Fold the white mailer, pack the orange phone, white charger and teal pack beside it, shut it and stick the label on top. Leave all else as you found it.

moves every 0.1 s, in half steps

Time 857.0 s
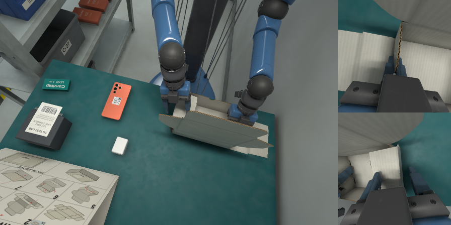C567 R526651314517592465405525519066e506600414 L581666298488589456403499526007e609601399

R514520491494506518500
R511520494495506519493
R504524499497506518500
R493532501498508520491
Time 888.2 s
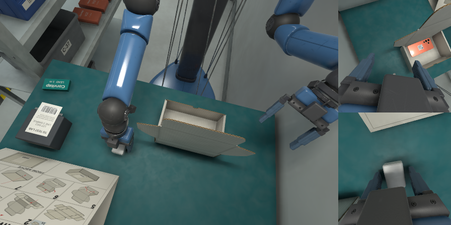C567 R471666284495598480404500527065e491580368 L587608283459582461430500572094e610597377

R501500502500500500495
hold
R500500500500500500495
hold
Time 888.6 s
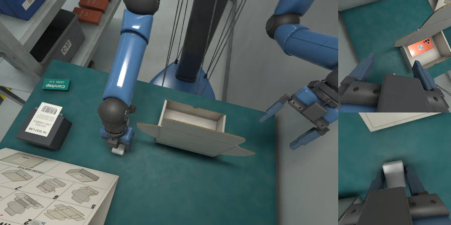C567 R472666284495598480404500527055e491580368 L587608283459582460430500572094e610597377

R500498500500500500495
hold
R501500502500500500495
hold
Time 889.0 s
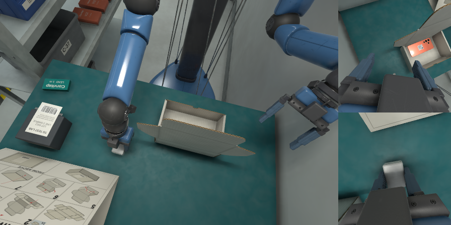C567 R472666284495598480404500527045e491580368 L587608283459582460430500572094e610597377

R500498500500500500495
hold
hold
R500488500
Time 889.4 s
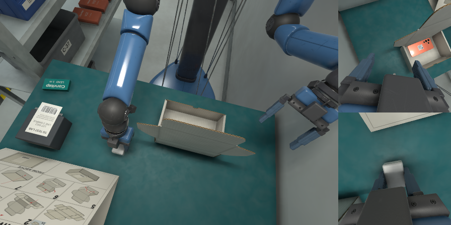C567 R472666284495598480404500527044e491580368 L587608283459582461430500572094e610597377

R500474500500500500495
R498454501
R498442501
R501462502
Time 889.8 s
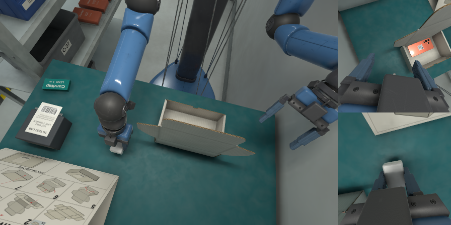C567 R471657284495598480404500527043e492582372 L587608283459582461430500572094e610597377

hold
R500500500
hold
hold
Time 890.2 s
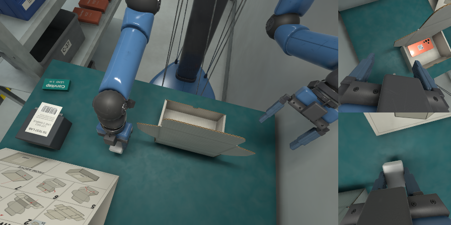C567 R472656284495598480404500527043e492583372 L587608283459582461430500572094e610597377

hold
R499492506500484497500
R499486514502470493500
R499478524502464493500
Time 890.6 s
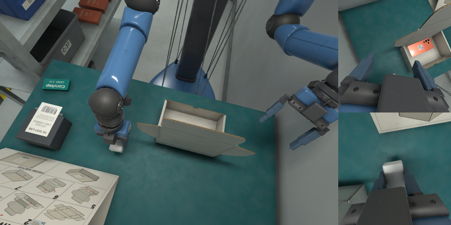C567 R471654285499598481401502516043e491583373 L587608283459582461430500572094e610597377

R501472533502462493500
R507468541499462493500
R517468546499464493500
R528468547501464494500
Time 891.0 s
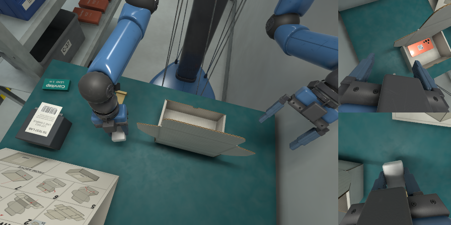C567 R473647294510598482401507487043e491588381 L587608283459582461430500572094e610597377

R542470548499462496500
R556472547497462497500
R569476544497464497500
R583480538497464497500
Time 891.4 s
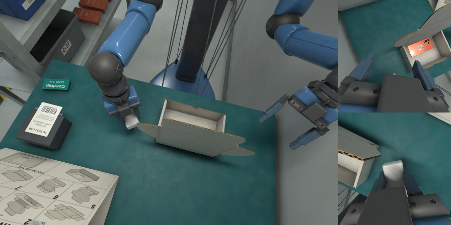C567 R485641304517597484409509460043e495593391 L587608283459582461430500572094e610597377

R592484534497464497500
R595488525497466500500
R596492520497468500500
R598494513497468500500
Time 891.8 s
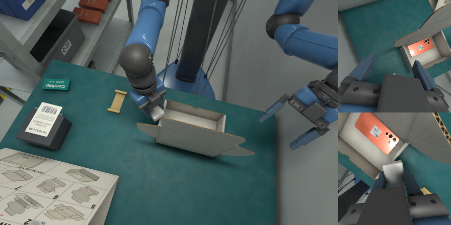C567 R505639310521597486423508437043e501596396 L587608283459582460430500572094e610597377

R599496507497470503500
R598500503497470503500
R597502496497468503500
R595502490497468503500
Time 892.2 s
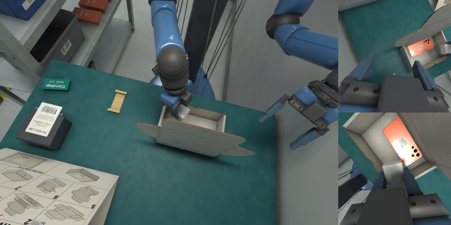C567 R527639311522597490440505420043e507595395 L587608283459582460430500572094e610597377

R594504485497466503500
R587510483497464505500
R579516480497466505500
R563530479497470503500
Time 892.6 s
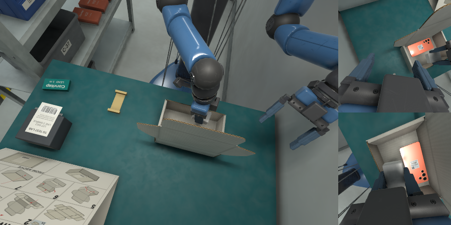C567 R547641307520598493463501407043e514592388 L587608283459582460430500572094e610597377

R546544481497476503500
R524558488498488501500
R506566498
R498568501
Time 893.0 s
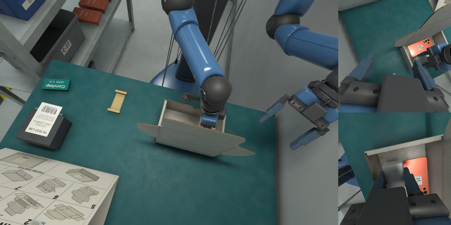C567 R554654304520598495474500403043e518589383 L587608283459582461430500572094e610597377

R497566500
R497548500
R498526501
R500512500
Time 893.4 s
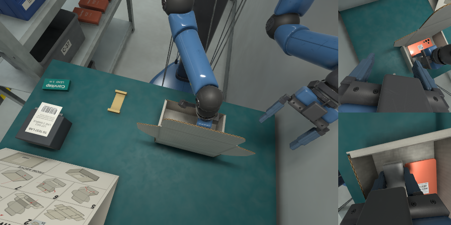C567 R553664304520598495474500404043e518588382 L587608283459582461430500572094e610597377

R500506500500500500510
R500500500500500500509
hold
hold
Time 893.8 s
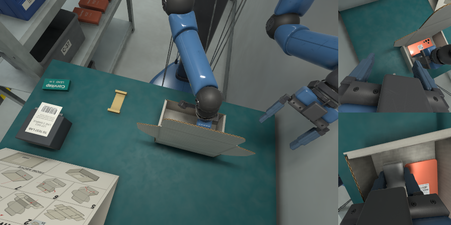C567 R553665304520598495474500404050e518588381 L587608283459582460430500572094e610597377

hold
hold
R500496500
R499468496
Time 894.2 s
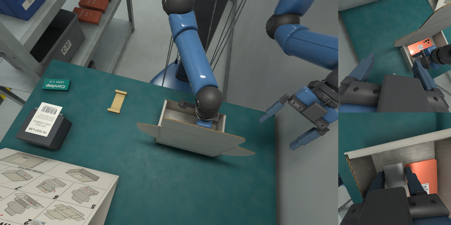C567 R553664304520598495474500404052e518588381 L587608283459582461430500572094e610597377

R496444493
R496458493
hold
hold
hold
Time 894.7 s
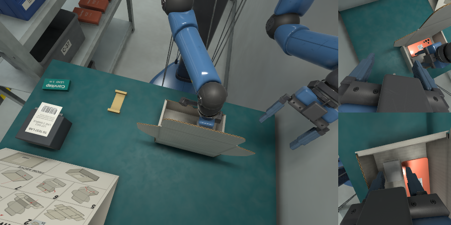C567 R553657303520598495474500404052e518588382 L587608283459582460430500572094e610597377

R471468506499496506500
R436440511502492512500
R415444515502494512500
R403462517502494509500
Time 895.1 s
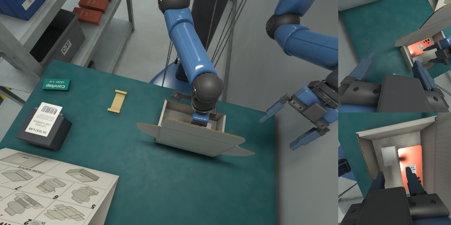C567 R541648304514599495477499403052e514591385 L587608283459582461430500572094e610597377

R397474519504494507500
R396482521502494509500
R395490523502496509500
R394494525502496509504
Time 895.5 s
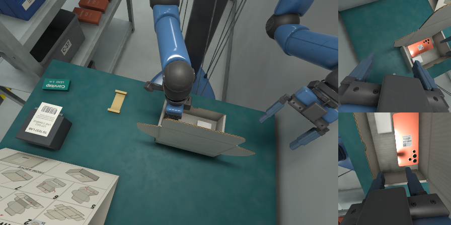C567 R518643309509600497481499402052e507594390 L587608283459582461430500572094e610597377

R395498526502496509500
R396502528502496509507
R397506529501494507500
R397510532501494507503
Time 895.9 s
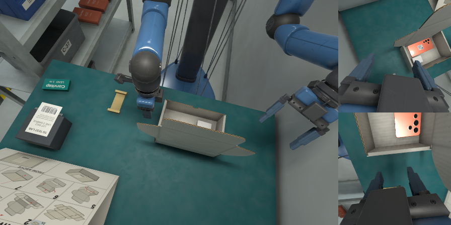C567 R495644315503600498485499401059e501595395 L587608283459582460430500572094e610597377

R398512534502496509500
R401514534502496509503
R403516536501494507500
R401518537501494507503
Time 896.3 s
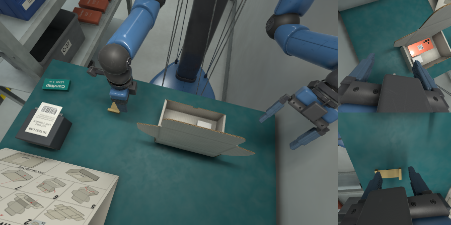C567 R473647323498600499489499401066e497597400 L587608283459582461430500572094e610597377

R401520537501496507500
R402520538501496507503
R402518538502494509500
R404518537502494509500
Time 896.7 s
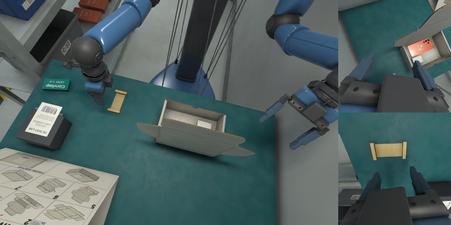C567 R451651331493600500493499400072e492597402 L587608283459582460430500572094e610597377

R403516536501496507500
R401514537501496507500
R400512535501494507500
R400510532501494507503
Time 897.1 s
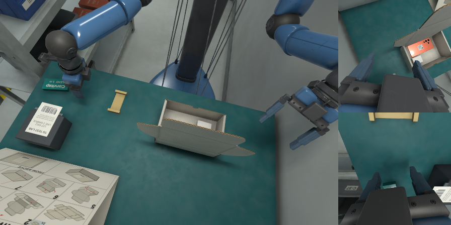C567 R429655339489599500497500400072e486596402 L587608283459582460430500572094e610597377

R399508531499496506500
R400506530501498504500
R399506528
R407506525
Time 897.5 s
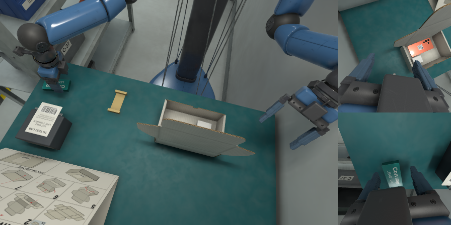C567 R407657346486599500499500400075e474592399 L587608283459582460430500572094e610597377

R443504515498500501500
hold
hold
hold
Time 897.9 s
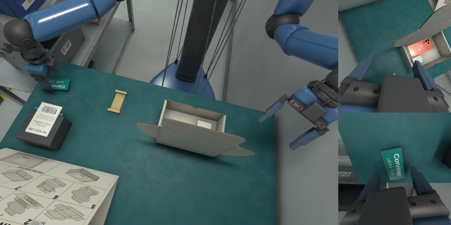C567 R400658348486599500499500400075e470589398 L587608283459582460430500572094e610597377

R502498499
hold
hold
hold
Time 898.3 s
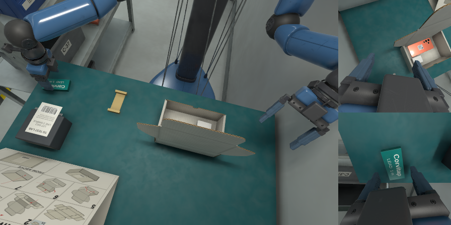C567 R400657348486599500499500400075e470589398 L587608283459582460430500572094e610597377

hold
R500526500
R502552499
R503544500
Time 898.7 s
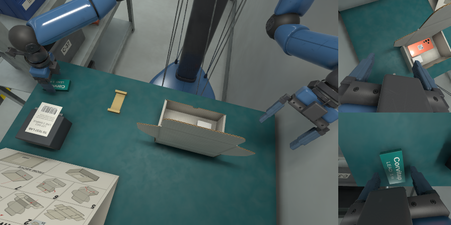C567 R400663348486599500499500400075e469589397 L587608283459582460430500572094e610597377

R500522500
R500508500
R500502500
hold
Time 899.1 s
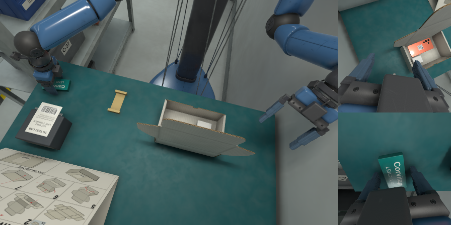C567 R400667348486599500499500400075e468588397 L587608283459582460430500572094e610597377

R500498500500500500496
hold
hold
R500500500500500500496
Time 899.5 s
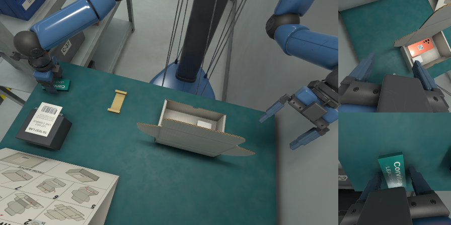C567 R400666348486599500499500400071e468588397 L587608283459582460430500572094e610597377

hold
R500498500500500500496
hold
R500500500500500500496
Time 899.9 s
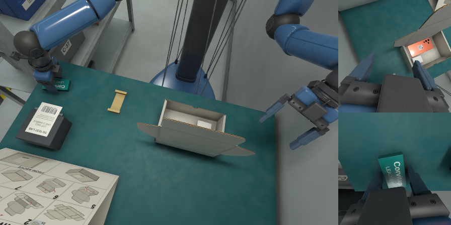C567 R400666348486599500499500400063e468588396 L587608283459582460430500572094e610597377

hold
R500500500500500500496
hold
R501498502500500500496
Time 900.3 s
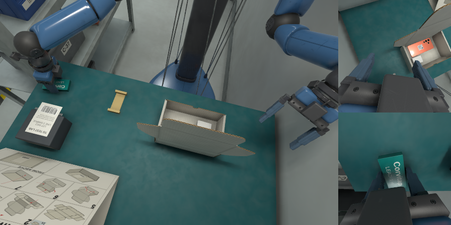C567 R400666348486599500499500400055e468588396 L587608283459582460430500572094e610597377

hold
R500500500500500500496
hold
hold
R500498500
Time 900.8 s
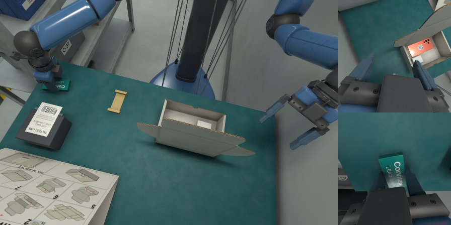C567 R400666348486599500499500400049e468588396 L587608283459582460430500572094e610597377

R500488500500500500496
R500476500
R501456502
R501444502
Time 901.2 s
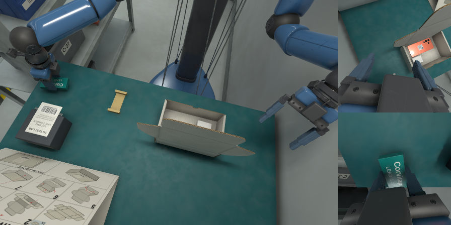C567 R400661348486599500499500400049e470589397 L587608283459582461430500572094e610597377

R501462502
hold
hold
hold
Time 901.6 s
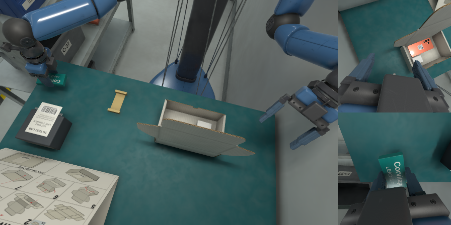C567 R400656348486599500499500400049e470589398 L587608283459582460430500572094e610597377

hold
R500498500
R520494496500502500500
R557486487499504498500
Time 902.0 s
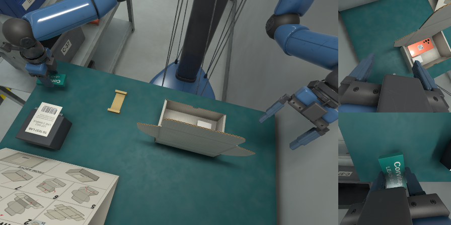C567 R402656348486599500499500400049e471590398 L587608283459582460430500572094e610597377

R582482480497506500500
R590482478
R590484478499504498500
R589486479
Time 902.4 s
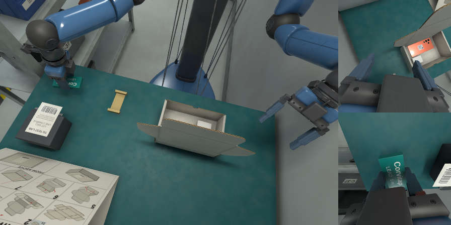C567 R421652343486599499495499400049e483595402 L587608283459582460430500572094e610597377

R589488479500504497500
R588488478499504498500
R589488476499504498500
R589488476499504498500
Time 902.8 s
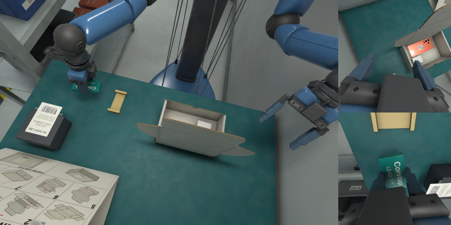C567 R440649338487599499492498400049e491598405 L587608283459582460430500572094e610597377

R589488476500504497500
R589488476500504497500
R588488475
R586488476499502498500
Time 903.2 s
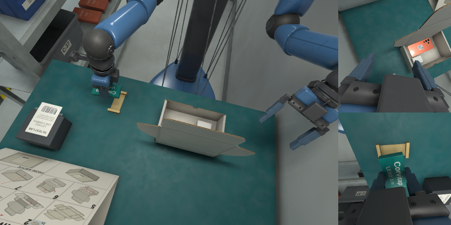C567 R460646332487599499490498401049e497598407 L587608283459582460430500572094e610597377

R588488475499504498500
R588486475
R587484473502504499500
R587484473
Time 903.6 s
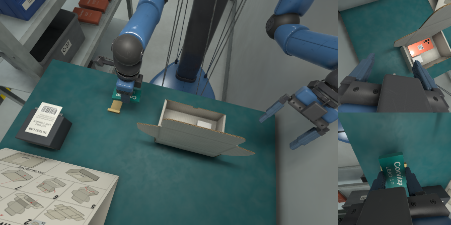C567 R479643327487599500487498401049e501598405 L587608283459582460430500572094e610597377

R587484473500504500500
R587484473500504500500
R587484473502504499500
R587482473502504499500
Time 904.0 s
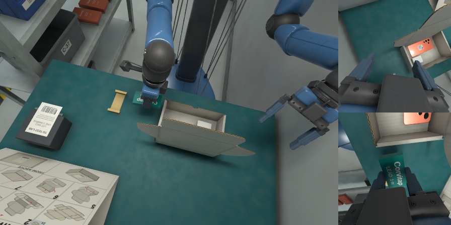C567 R499640321487599501484498401049e505597399 L587608283459582460430500572094e610597377

R585482472500504500500
R585484472500506500500
R585492475502506499500
R585504475503506500500
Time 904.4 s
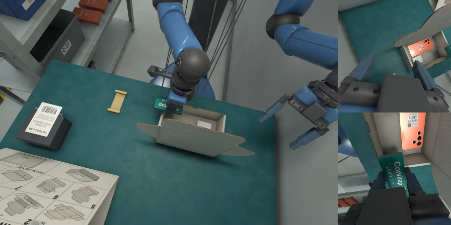C567 R518637315487599502480499402049e511594391 L587608283459582460430500572094e610597377

R572526478
R551556484500502500500
R528574490499502498500
R510574497
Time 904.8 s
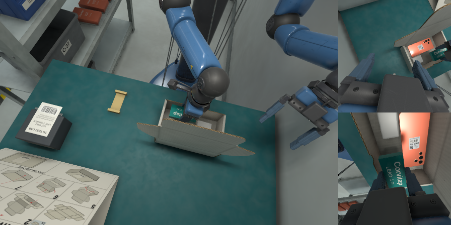C567 R530648311486599504477500403049e516591385 L587608283459582460430500572094e610597377

R500570500
R497570503
R498558501
R498538501
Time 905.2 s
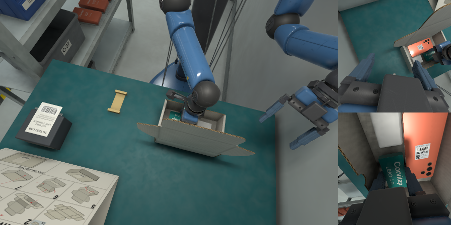C567 R530663311486599503477500403049e516590384 L587608283459582460430500572094e610597377

R500518500
R500508500
R500504500500500500510
R500500500500500500507
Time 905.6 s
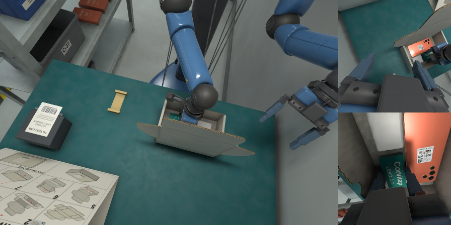C567 R530666311486599503477500403049e516590384 L587608283459582460430500572094e610597377

hold
hold
hold
hold
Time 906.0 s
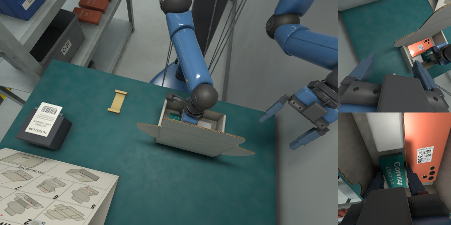C567 R530666311486599503477500403056e516590384 L587608283459582461430500572094e610597377

R497482497
R494452487
R496448485
R499472493
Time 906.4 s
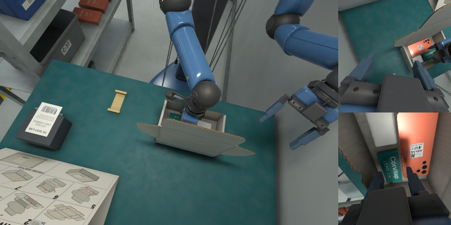C567 R530658309487599503477500403056e516590383 L587608283459582460430500572094e610597377

hold
hold
R495470497492512494500 L461498496
R489440496486524486500 L422498489
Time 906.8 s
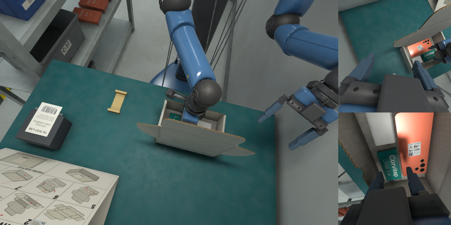C567 R529655308488599501473498404056e515590385 L584608282459582461430499572094e609597376

R479434496483526483500 L407500488
R470438498483526483500 L414498490
R467438501486528483500 L448498493
R465438505486528483503 L485498497
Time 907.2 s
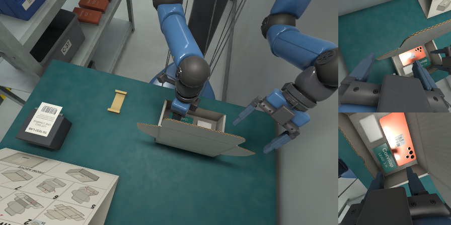C567 R523640308501599490454491412056e510594392 L567608280459582461430500572094e604596373

R465440505486528483500
R467442507486528483512
R467444504486528483500
R466446499486528483510
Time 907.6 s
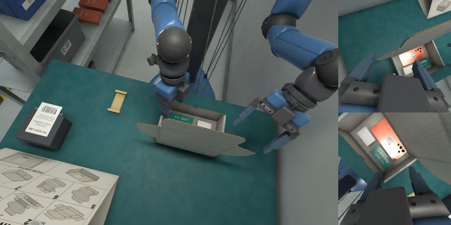C567 R516627309510597477435489425068e506596397 L567608280459582460430500572094e604596373

R467448494486528483500
R469450487486528483510
R470454478486528486500
R470458470486528486507
